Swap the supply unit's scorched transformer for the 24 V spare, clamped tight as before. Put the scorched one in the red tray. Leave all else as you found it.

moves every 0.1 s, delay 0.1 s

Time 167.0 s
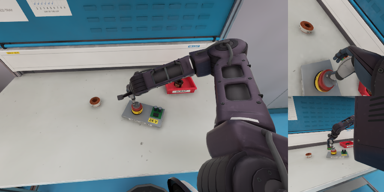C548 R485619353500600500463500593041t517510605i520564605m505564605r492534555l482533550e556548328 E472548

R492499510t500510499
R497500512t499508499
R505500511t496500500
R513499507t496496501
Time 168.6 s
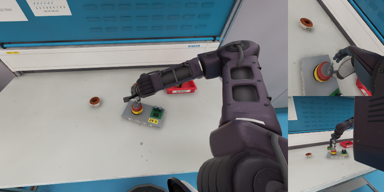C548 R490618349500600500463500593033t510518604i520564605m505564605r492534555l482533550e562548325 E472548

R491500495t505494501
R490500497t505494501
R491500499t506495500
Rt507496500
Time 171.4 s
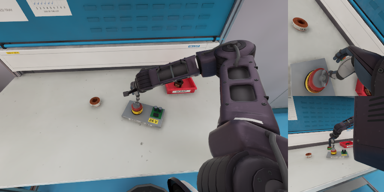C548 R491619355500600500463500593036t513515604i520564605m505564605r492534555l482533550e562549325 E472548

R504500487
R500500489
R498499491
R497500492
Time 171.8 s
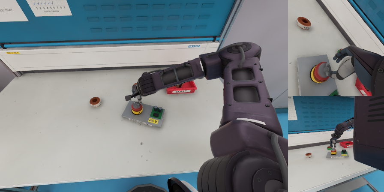C548 R492619351500600500463500593034t512517604i520564605m505564605r492534555l482533550e564549325 E472548

R495500491e495497502
R494500491t501497501
R493499493t502496501
R492500494t503495501
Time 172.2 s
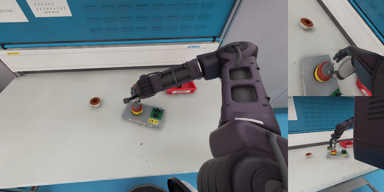C548 R490620349500600500463500593034t509517604i520564605m505564605r492534555l482533550e562549325 E472548

R491500496t505495501
R490500498
R490500500t507497501
R491500501t508498500
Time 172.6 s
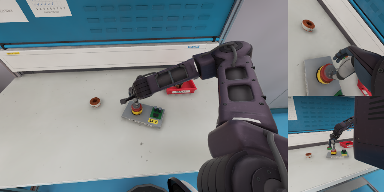C548 R487620348500600500463500593039t508513605i520564605m505564605r492534555l482533550e559549327 E472548

R492500502t509500500
R492499504
R493499506t508503500
R495499507t508505500
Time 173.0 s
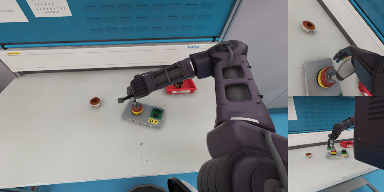C548 R485620350500600500463500593042t512510605i520564605m505564605r492534555l482533550e556549327 E472548

R497499508t507506500
R498499508t505508500
R497499508t503509499
R493499508t502510499
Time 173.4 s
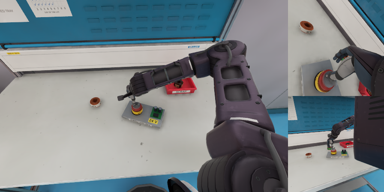C548 R485620353500600500463501593042t517510605i520564605m505564605r492534555l482533550e556549328 E472548

R493499510t501511499
R498500513t499509499
R506500511t496500500
R514499506t495496500
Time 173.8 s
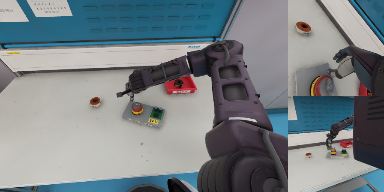C548 R484620357500600500463500593031t517520604i520564605m505564605r492534555l482533550e556550328 E472548

R518499498
R517499490e519499493
R512499488e512497495
R506499492
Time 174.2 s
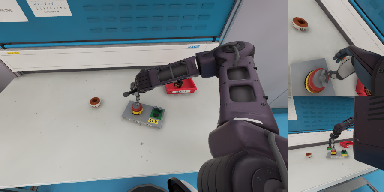C548 R491619355500600500463500593036t513516604i520564605m505564605r492534555l482533550e562549325 E472548

hold
hold
R499500499
R499499498
R501499494
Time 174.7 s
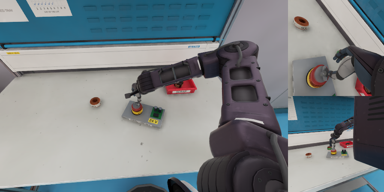C548 R491620355500600500463500593036t513516604i520564605m505564605r492534555l482533550e562549325 E472548

R502499490
R501500489
R500500490
R498500491
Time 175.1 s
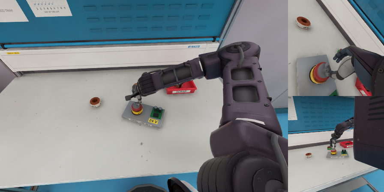C548 R492619351500600500463500593033t512518604i520564605m505564605r492534555l482533550e563549325 E472548

R497500491t501497501
R495500491t501495501
R493500491t502494501
R493500493t503493501
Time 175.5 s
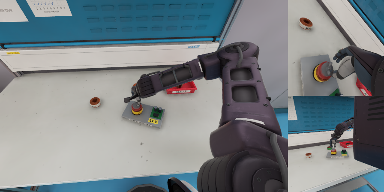C548 R490619349500600500463500593032t509519604i520564605m505564605r492534555l482533550e562549325 E472548

R493500494t505492501
R493500496t506492501
R494500497t507493501
R496500497t507494501
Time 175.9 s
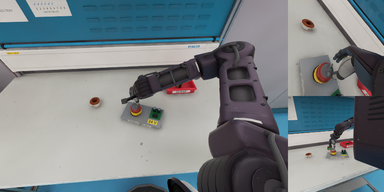C548 R489619348500600500463500593037t509514604i520564605m505564605r492534555l482533550e560549326 E472548

R497500497t508495501
Rt508497500
hold
Rt507499500
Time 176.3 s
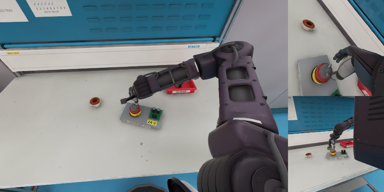C548 R488619348500600500463500593039t512512605i520564605m505564605r492534555l482533550e560549326 E472548

hold
Rt506500500
hold
R498498499500499500500t505501500
R498492499500494500500t504501500
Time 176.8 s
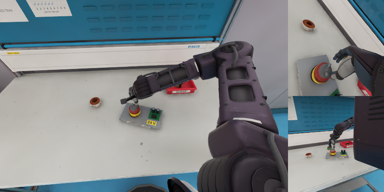C548 R488619348500600500463500593039t514513605i520564605m505564605r492534555l482533550e560549326 E472548

R498486497500488500500
R499484492501483500500t503501500
R501488487500481500500t500501500
R501494481500480500500t498501500e516494492
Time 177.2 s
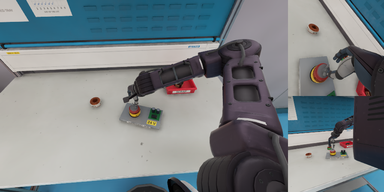C548 R488615346500600500447500585038t517514605i520564605m505564605r492534555l482533550e565547324 E472548

R501499478500481500500t496501500e513497493
R500501479500482500500t496501500e511500494
R500501483500485500500e507498496
R500501489e504498498
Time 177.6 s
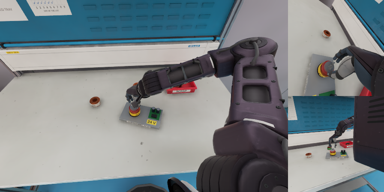C548 R488613339500600501427500568036t513515605i520564605m505564605r492534555l482533550e569545322 E472548

R499500494500497500500e502500499
hold
hold
hold
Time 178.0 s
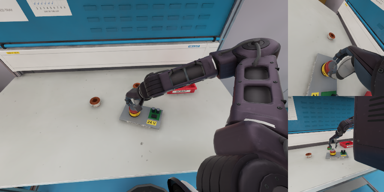C548 R488614337500600500424500565036t513515605i520564605m505564605r492534555l482533550e569545322 E472548

R500500499t499492500i498503500m499504500r500496503
Rt497480500r500500508
Ri498503500m499503500r499503511
Rr499503511
Rt499496499r500501508
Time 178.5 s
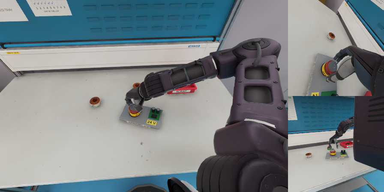C548 R489614337500600500424500565057t510497605i518567605m504567605r491534564l482533550e570545322 E472548

Rr500500506
Rr500500506
Rr500500506
Rr500500506
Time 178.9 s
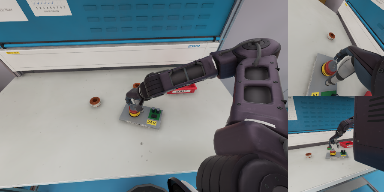C548 R489614337500600500424500565059t509495604i517567605m504567605r491534573l482533550e570545322 E472548

Rr500500506
Rr500500506
Rr500501506
Rr500501506
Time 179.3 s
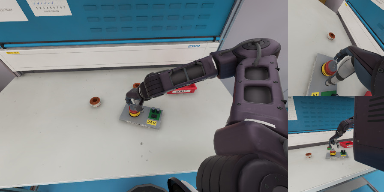C548 R489614337500600500424500565059t509495604i517567605m504567605r491534581l482533550e570545322 E472548

Rr500502506
Rr500502506
Rr500502505
Rr500503505
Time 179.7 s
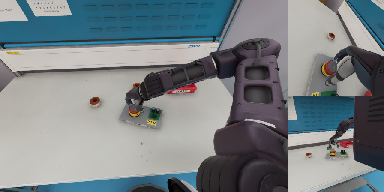C548 R489614337500600500424500565059t509495604i517567605m504567605r491537591l482533550e570545322 E472548

Rr499503505
Rr499503505
Rr499503505
Rr500503505
Rr500504504
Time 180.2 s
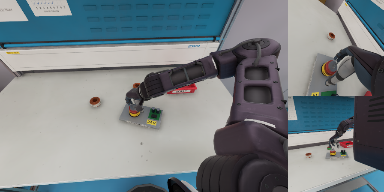C548 R489614337500600500424500565059t509495604i517567605m504567605r490543600l482533550e570545322 E472548

Rr500504504
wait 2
R499505499
R498510498
R498513498
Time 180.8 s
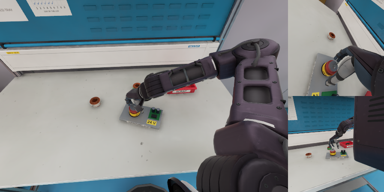C548 R488616337500600500424500565060t509495604i517567605m504567605r490546602l482533550e569546322 E472548

R498512498500501500500
R497507499500508500500
R496502499500516500500
R495500499500520500500
